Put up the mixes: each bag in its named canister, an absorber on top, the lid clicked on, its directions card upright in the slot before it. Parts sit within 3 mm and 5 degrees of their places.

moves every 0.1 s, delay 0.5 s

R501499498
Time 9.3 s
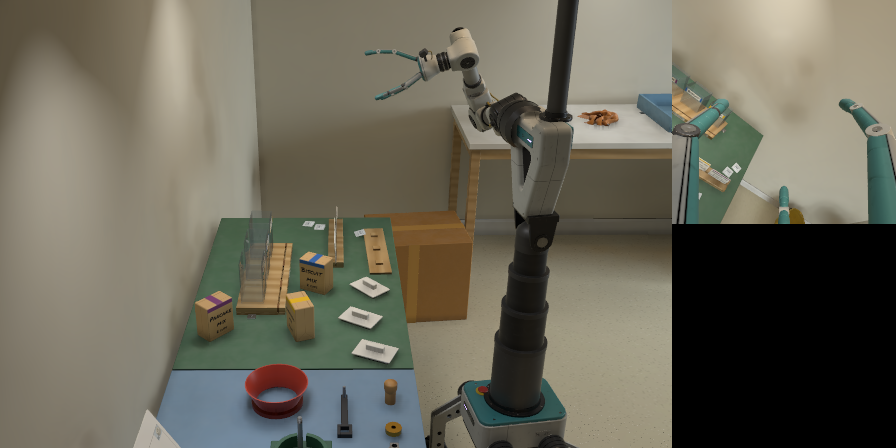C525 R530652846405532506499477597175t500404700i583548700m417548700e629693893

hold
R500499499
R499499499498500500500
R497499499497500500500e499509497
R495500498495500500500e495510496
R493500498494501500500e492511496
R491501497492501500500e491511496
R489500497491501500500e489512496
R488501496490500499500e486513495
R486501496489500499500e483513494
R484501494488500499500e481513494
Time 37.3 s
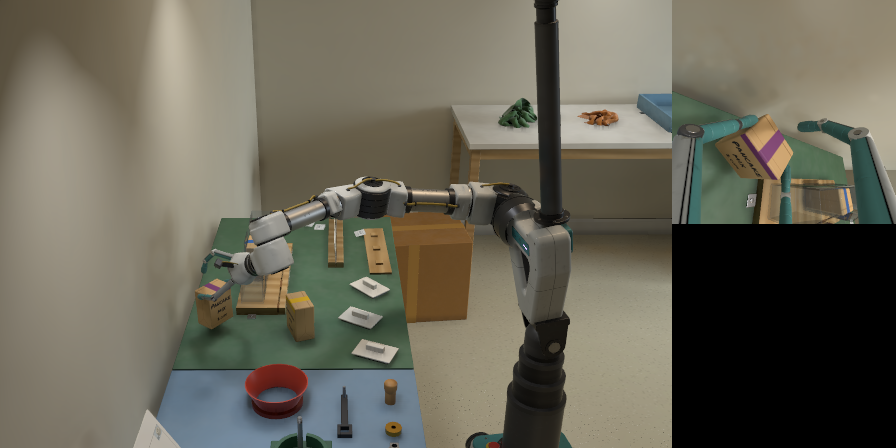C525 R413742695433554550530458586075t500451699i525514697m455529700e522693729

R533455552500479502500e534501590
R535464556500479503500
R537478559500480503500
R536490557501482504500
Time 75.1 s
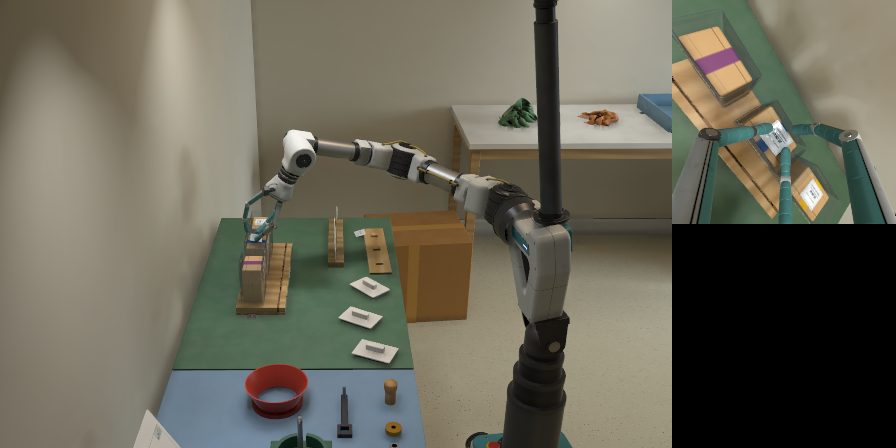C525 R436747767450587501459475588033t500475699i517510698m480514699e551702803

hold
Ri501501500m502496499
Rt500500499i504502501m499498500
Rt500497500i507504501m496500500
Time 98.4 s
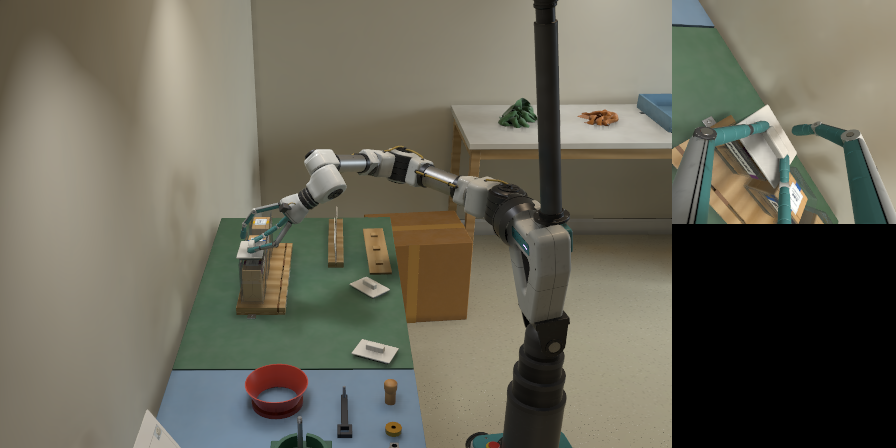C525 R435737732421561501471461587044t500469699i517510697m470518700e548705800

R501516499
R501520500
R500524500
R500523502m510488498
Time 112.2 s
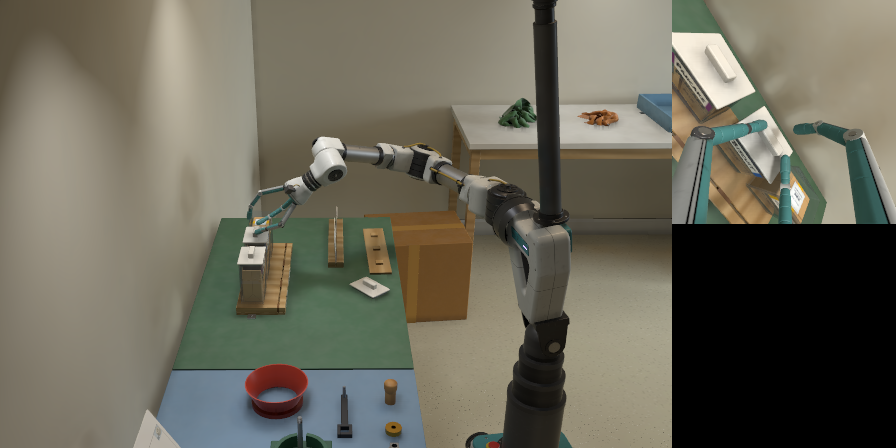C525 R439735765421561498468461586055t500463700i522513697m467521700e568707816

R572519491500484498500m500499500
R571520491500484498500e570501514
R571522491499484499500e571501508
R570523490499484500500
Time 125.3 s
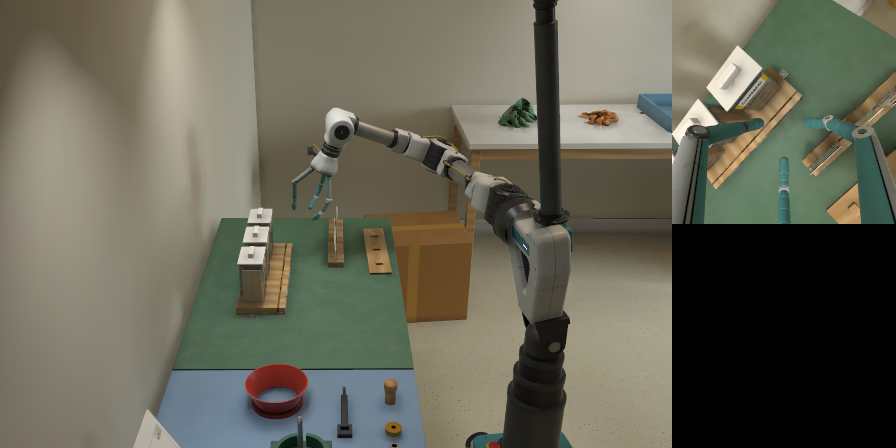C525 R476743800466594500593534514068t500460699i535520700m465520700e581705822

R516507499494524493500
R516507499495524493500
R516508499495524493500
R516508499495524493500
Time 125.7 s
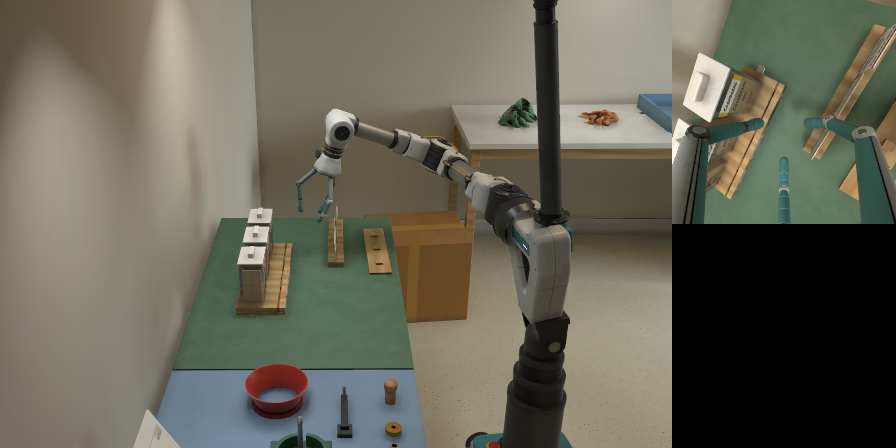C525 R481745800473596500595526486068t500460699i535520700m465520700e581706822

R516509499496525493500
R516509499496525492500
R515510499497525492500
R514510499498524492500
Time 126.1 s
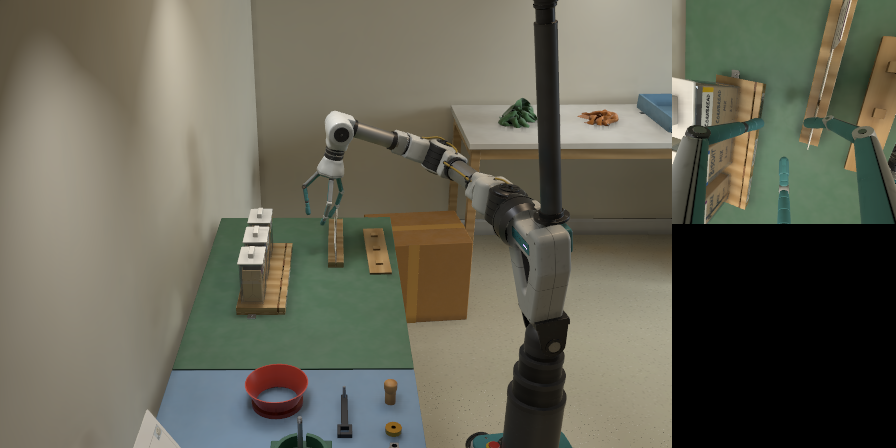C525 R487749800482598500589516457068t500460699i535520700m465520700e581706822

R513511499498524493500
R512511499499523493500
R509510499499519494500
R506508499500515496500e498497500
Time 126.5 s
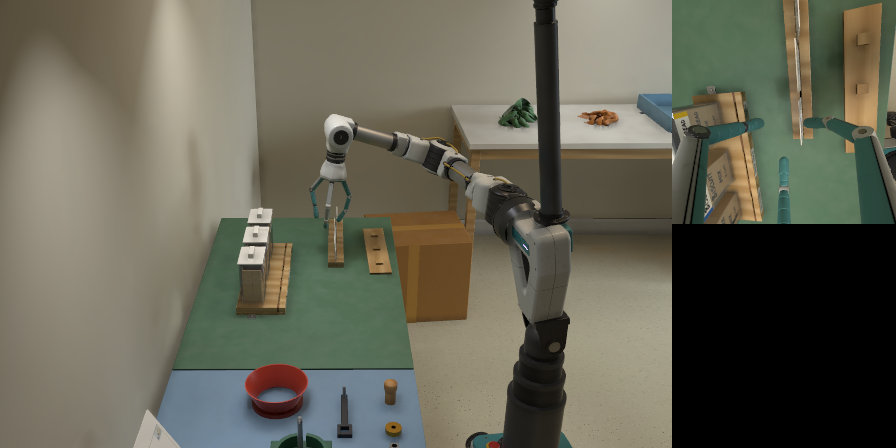C525 R492752800489599500577508437068t500460699i535520700m465520700e581707822

R504506499500511497500e498498499
R503504499500508498500
hold
R501501499500503499500
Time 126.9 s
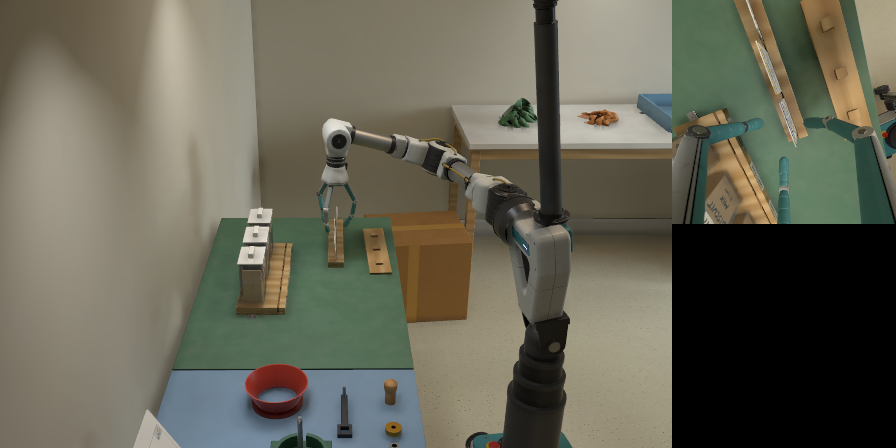C525 R496756800498600500558501418068t500460699i535520700m465520700e581707822

R501499498
hold
hold
hold
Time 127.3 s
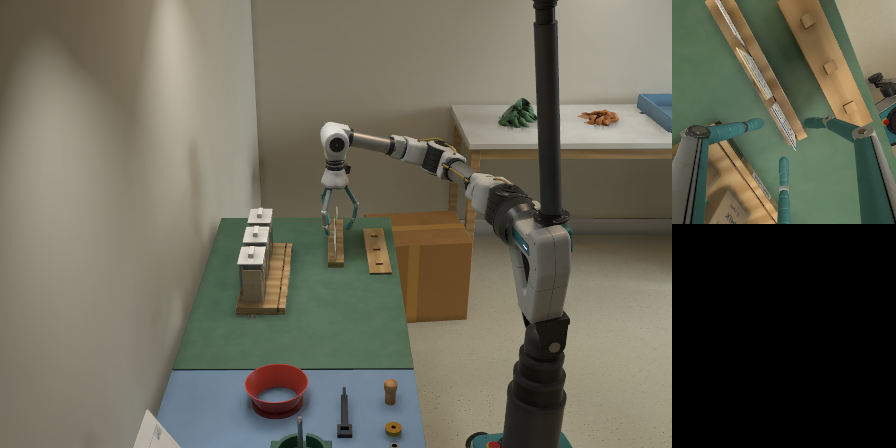C525 R497758800500600500551500414068t500460699i535520700m465520700e580707822

R501506499t500502500i497499500m503499500
R502514499t500508500i492496500m507496500
R502520499t500512500i490494500m511494500
R502520499t500502499i497498499m503498499
R501518498t500506499i491495498m509495498
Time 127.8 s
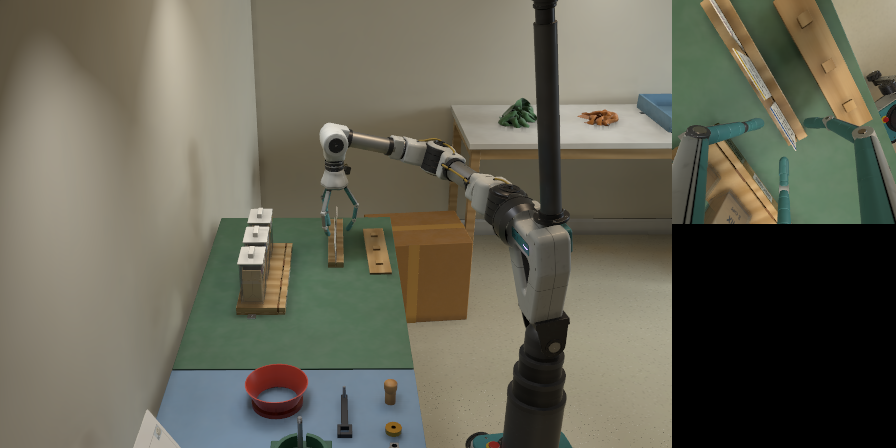C525 R497758800501600500550500413068t500460699i535520700m465520700e580707822

R501514499t500503500i498499500m503498500
R501510499t500504500i495497500m505497500
Rt500499501i502501501m499500501
Rt500500501
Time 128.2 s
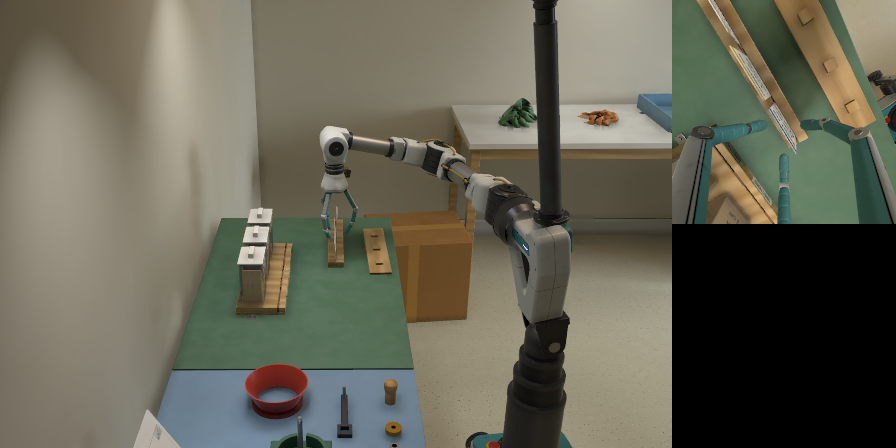C525 R497762800501600500550500413048t500470699i526515700m473516700e581708822

hold
Rt500501500
hold
Rt500503500i498499500m502499500
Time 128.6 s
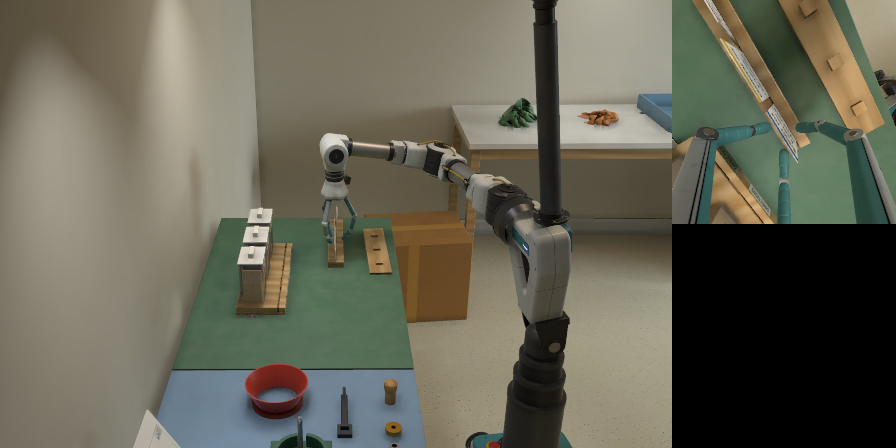C525 R497767800501600500550500413040t500472699i522513699m478513699e582709822

Rt500505500i496498500m504498500
Rt500505500m504498500
Rt500505500i496498500m504498500
Rt500505500i496498500m504498500
Rt500505500i496497500m504498500
Rt500505500i496497500m504498500
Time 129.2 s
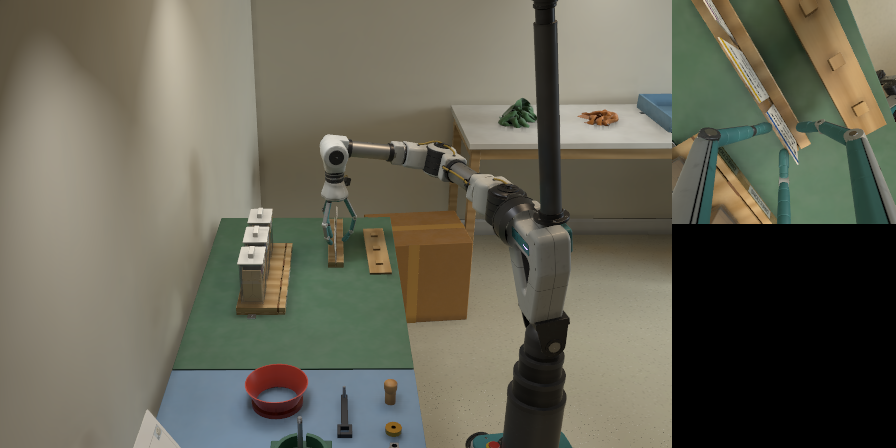C525 R497767800500600500550500413037t500475700i522513699m478512699e582709822

Rt500505500i496498500m504498500
Rt500505500i496498500m504498500
Rt500505500i496498500m504498500
Rt500505500i496498500m504498500
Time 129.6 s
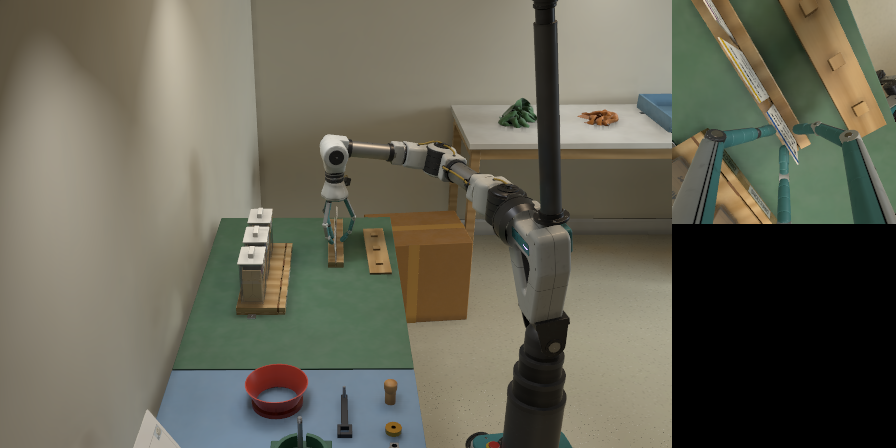C525 R497767800500600500550500413025t500482700i517510699m483510699e582709822

Rt500505500i496498500m504497500
Rt500505500i496498500m504497500
Rt500505500i496497500m504497500
Rt500501500i500499500m504498500
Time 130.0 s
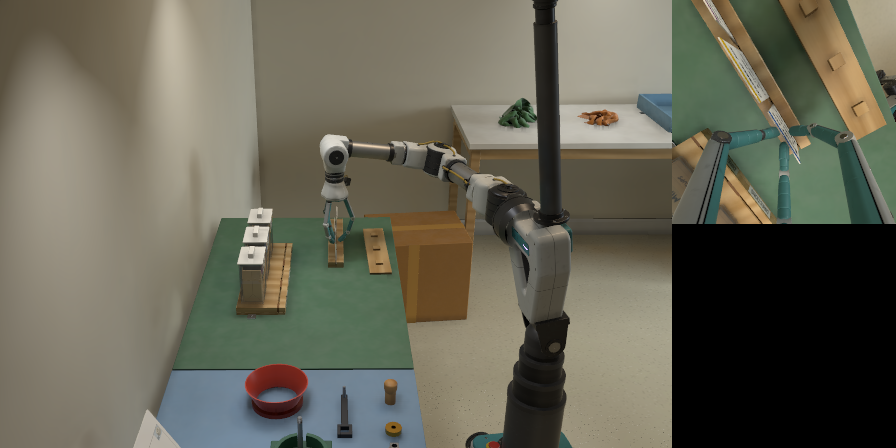C525 R497767800500600500550500413013t500489700i512507699m488507699e582709822

Rm504498500
Rt500503499i497498499m502499499
Rt500508497i491495497m507496497
Rt500512495i486492494m512493494
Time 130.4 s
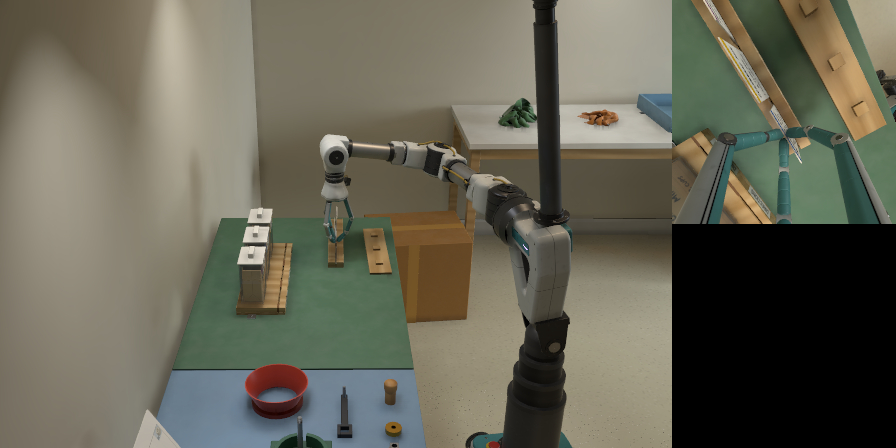C525 R497767800500600500550500413003t500494700i508505700m493504699e582709822

Rt500513495i485491493m513492493
R501497499t500511496m513492494
R501490499t500511496i486491494
R500482498
R494471493
R485465486
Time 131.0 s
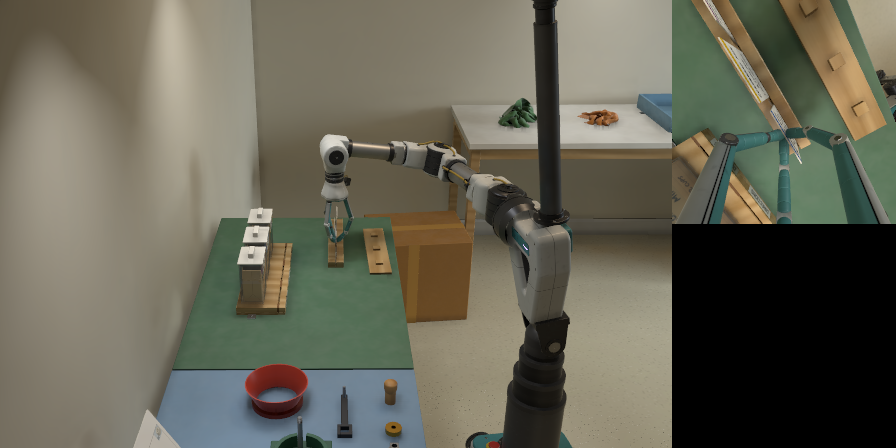C525 R497767800500600500550500413000t500496699i507505699m495503699e582709822

R471466474
R459472465
R450480457
R446487454e443490463
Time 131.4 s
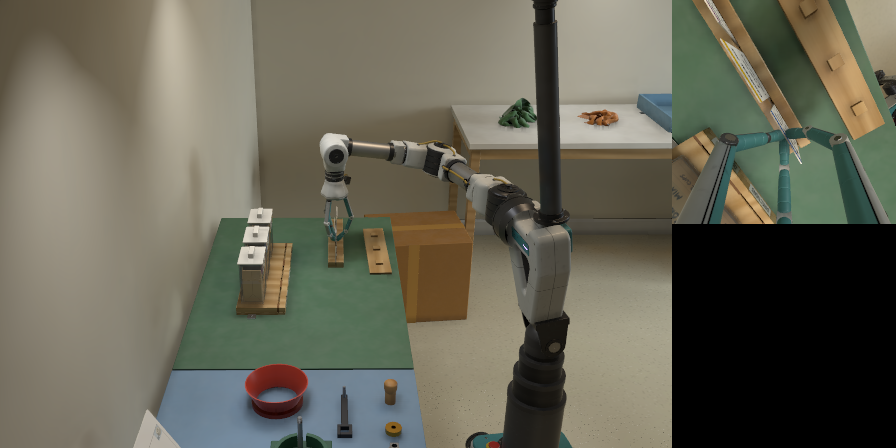C525 R497765800501600500550500413000t500496699i507505699m495503699e581708822

R444494453
R444499453
R445505454
R449511456
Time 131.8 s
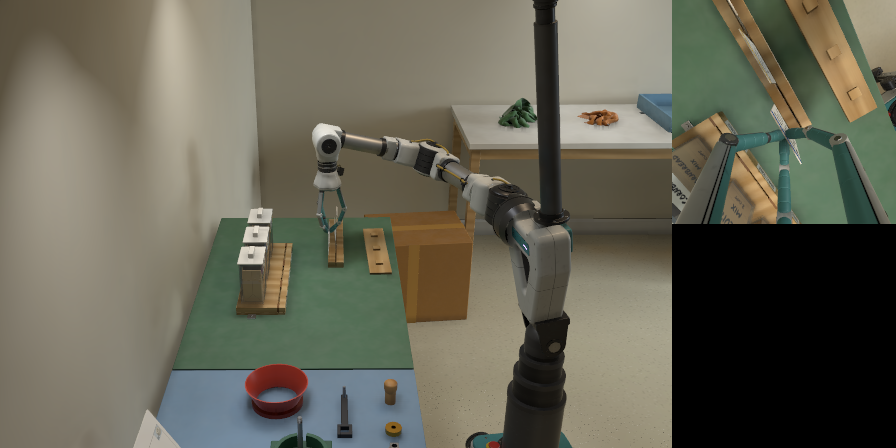C525 R487755792501600500550500413000t500496699i507505699m495503699e567705815

R460516465
R472519475
R485515486
hold
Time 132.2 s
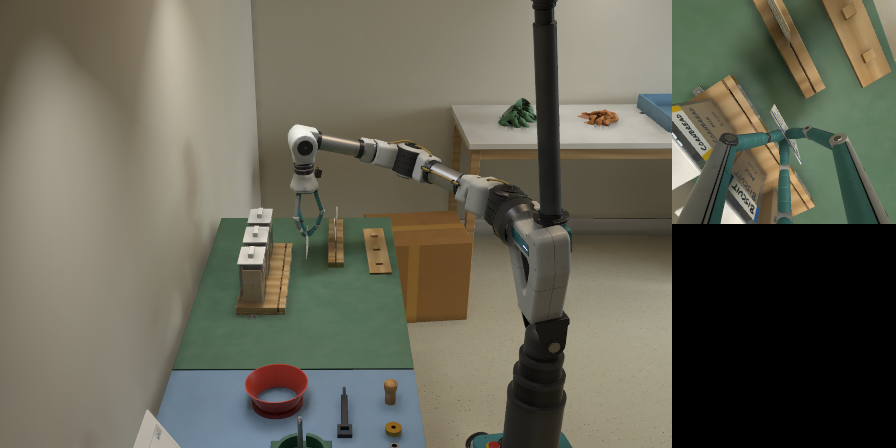C525 R470754778501600500550499413000t500496699i507505699m495503699e550703801

hold
hold
hold
hold
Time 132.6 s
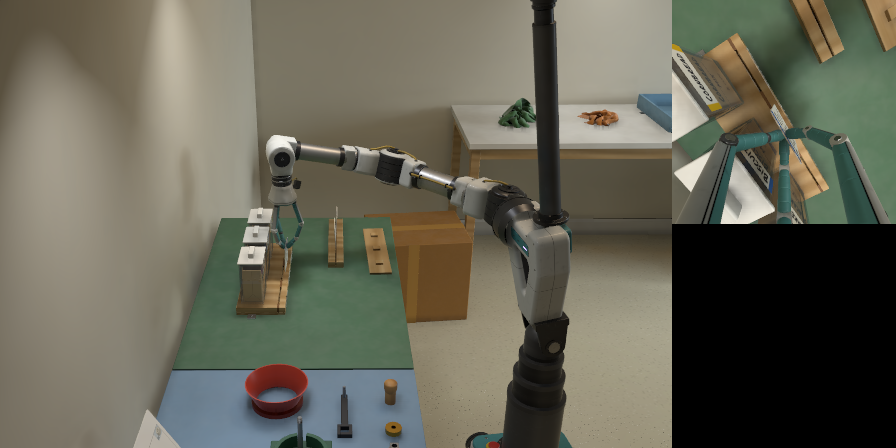C525 R456759767501600500550500413000t500496699i507505699m495503699e540704791

R501500501497499501500
R501502502494498501500
R501504503494498501500
R501506502495498500500
R501506501498499500500
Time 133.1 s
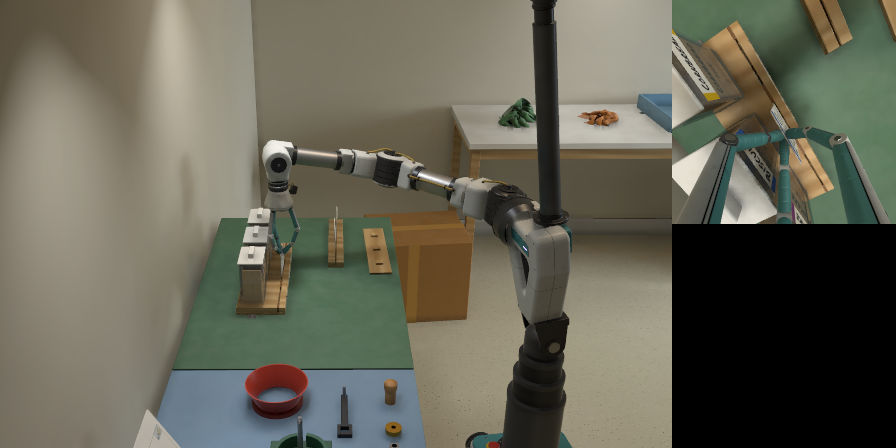C525 R455760766501600500550500413000t500496699i507505699m495503699e540704790

R502505501500499500500
R502504499503500500500
R502503497504500500500
R502504495505500502500
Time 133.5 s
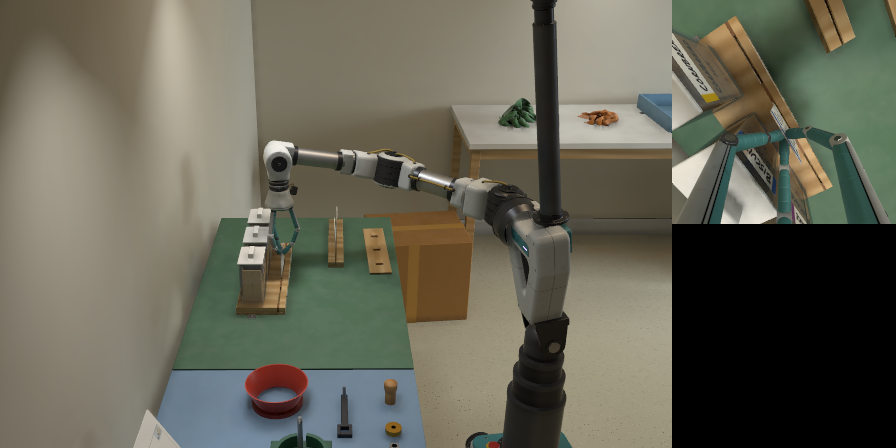C525 R455762767500600495551496414000t500496699i507505699m495503699e541705792

R502505495504500504500
R502507497503500505500
R502508498501500506500
R501506498
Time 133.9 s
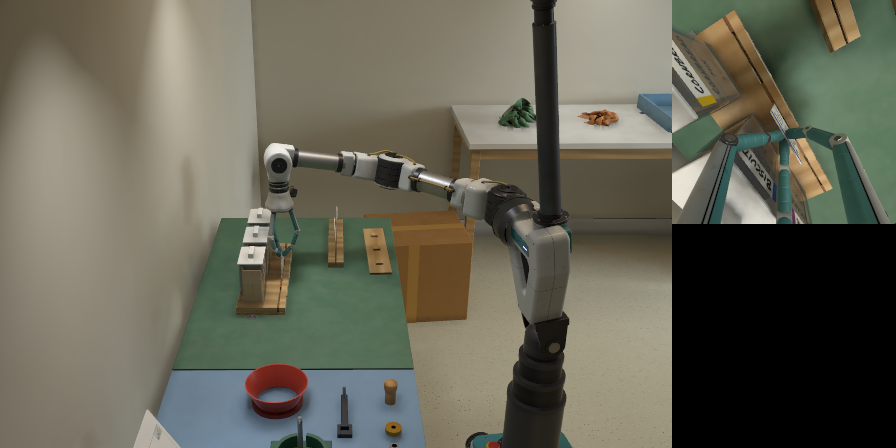C525 R455764767500600495552496415000t500496699i507505699m495503699e541706792

R501503498500500503500
hold
hold
hold
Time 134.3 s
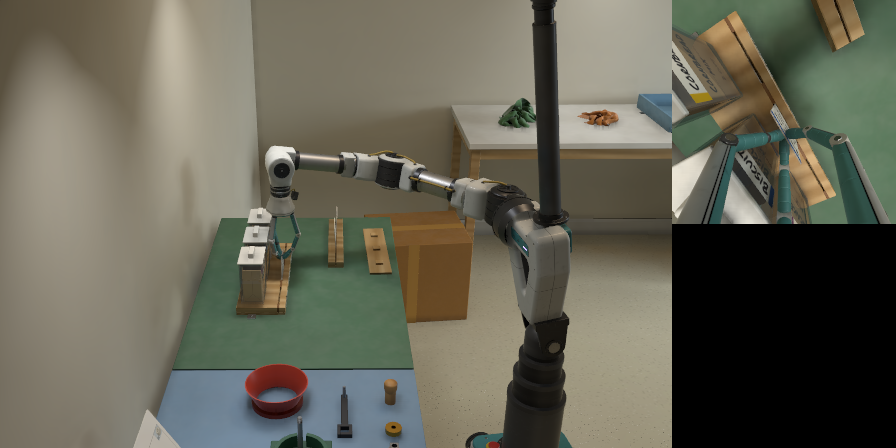C525 R455766766497600500552501414000t500496699i507505699m495503699e543707794

R501499499t500509497i490493496m509494496
Rt500503499i496498499m503498499
Rt500499500i501500500m499500500
Rt500499500i501501500m499501500
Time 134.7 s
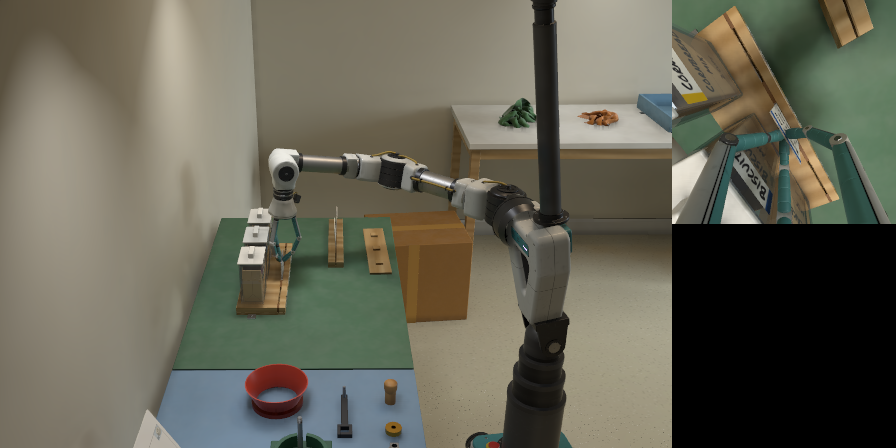C525 R455767766493600500552503414001t500495699i508505700m494503699e544708795

Rt500498500i501501500m499501500
Rt500498500i502501500m498501500
Rt500493500i504502500m496502500
hold
Ri501500500
Ri499499500
R501497499m499500500
R501491499
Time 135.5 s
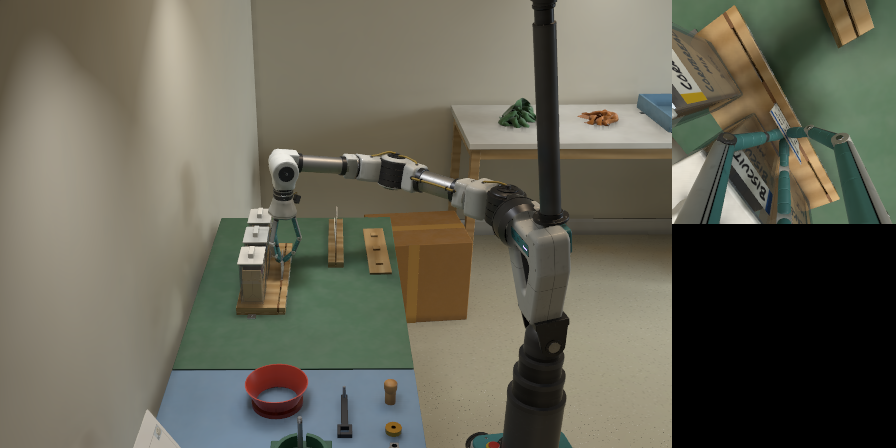C525 R455767766493600500552503414006t500493699i510506700m493505699e544708795

R501485499
R501478499
R502476499
R502481499
hold
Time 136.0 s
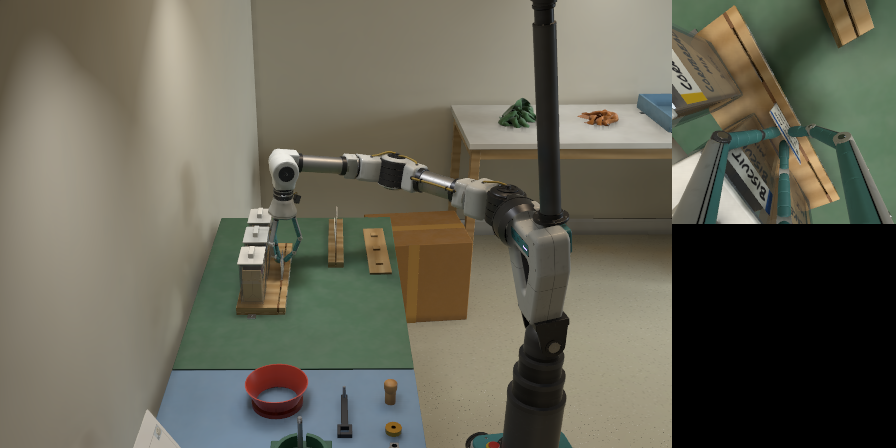C525 R455767766493600500552503414013t500487699i511507700m489506699e544708795

hold
hold
hold
R506493505t500497500i503501500m497502500
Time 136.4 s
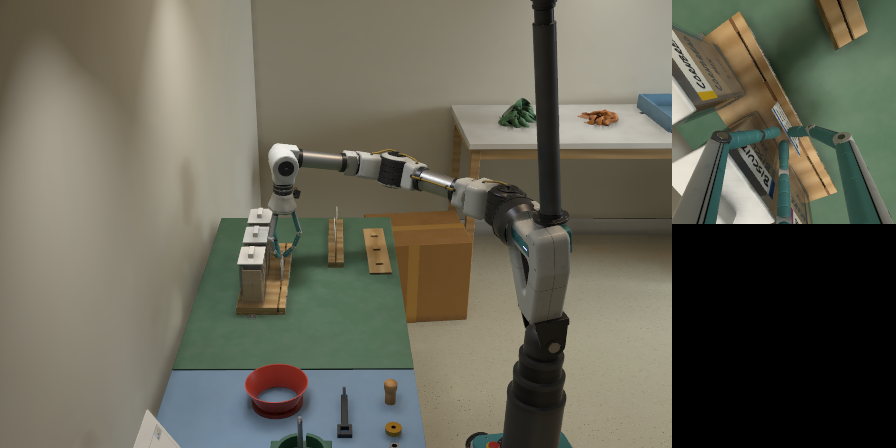C525 R455761766493600499552503414013t500487699i511507700m489506699e543705795

R511487513t500491500i507504500m493504500
R520483526500500499500t500487500i512507500m488507500
R529482538t500489500
R536485548500501498500
R540487554500501498500
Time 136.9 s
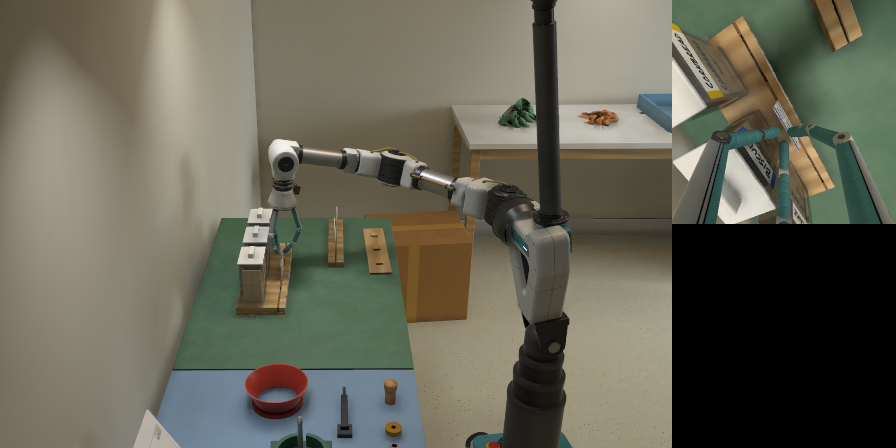C525 R455760766493600500552503414013t500487699i511507700m489506699e543705795

R542489557500501498500
R543491558
R543493558500500498500
R543496558500501497500
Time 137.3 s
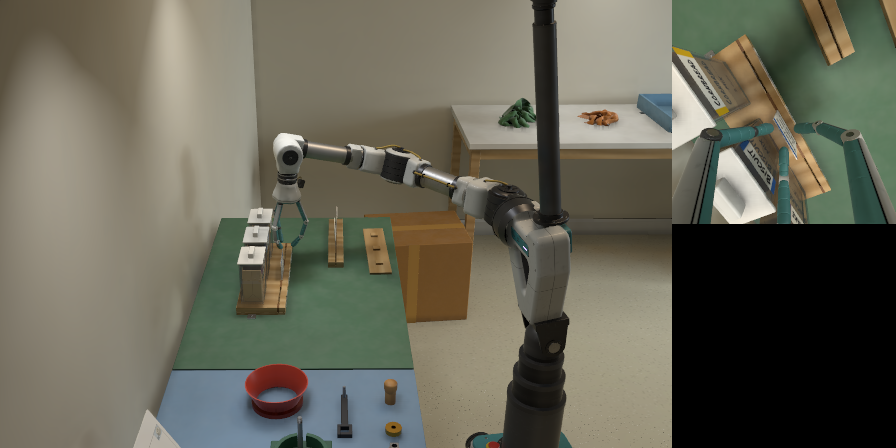C525 R461755774494600500552503414040t500473700i523513700m477513699e550704802

R543498558
R543501557501501497500
R542504556
R539507552501500498500
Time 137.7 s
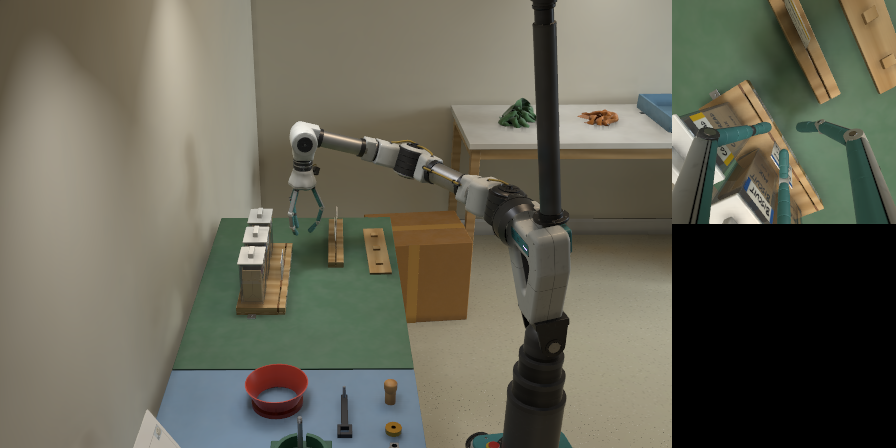C525 R473752793496600499551502414042t500472700i524514700m476514699e563704812

R531512542
R523514530
R514511517500500499500
hold
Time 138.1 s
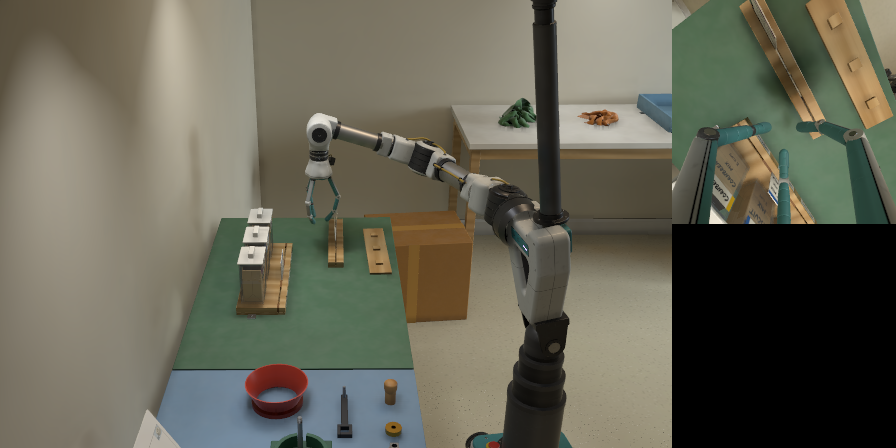C525 R486752811498600499550500414042t500472700i524514700m476514699e575706819

hold
hold
hold
R501507498
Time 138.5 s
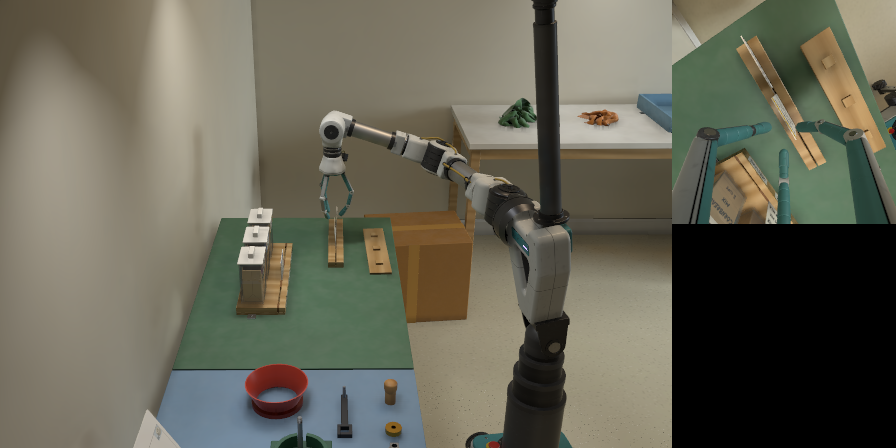C525 R496757825500600500550500414042t500472700i524514700m476514699e583707823

R501515498
R501520498
R501520499
R502518499
R501515499
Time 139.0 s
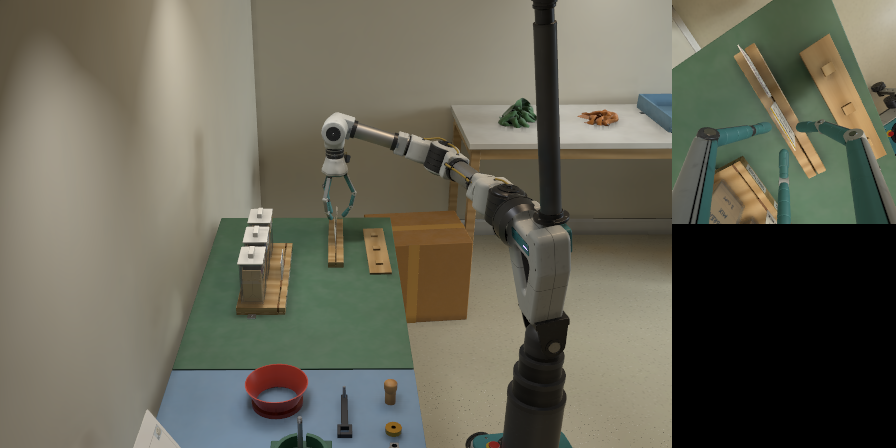C525 R497758826500600500550500413042t500472700i524514700m476514699e584707823

R502510499
R501505499
hold
hold
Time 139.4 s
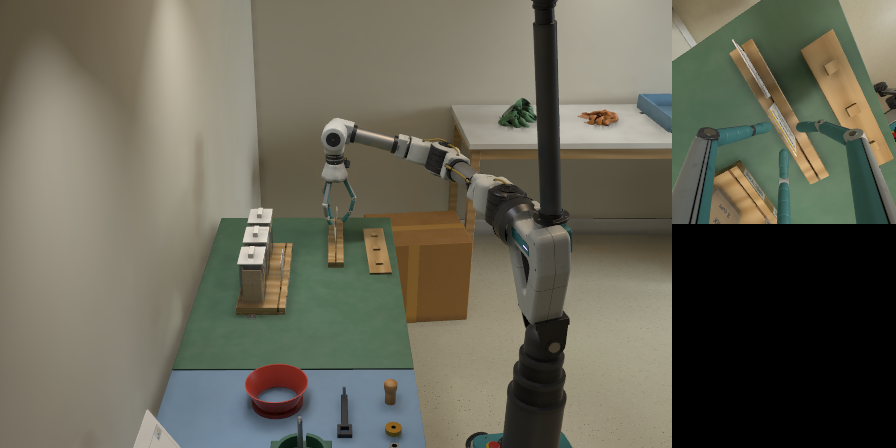C525 R497764826500600500550500413042t500472700i524514700m476514699e585709823

hold
Rt500505500i495497500m504498500
hold
Rt500505500i495497500m504498500
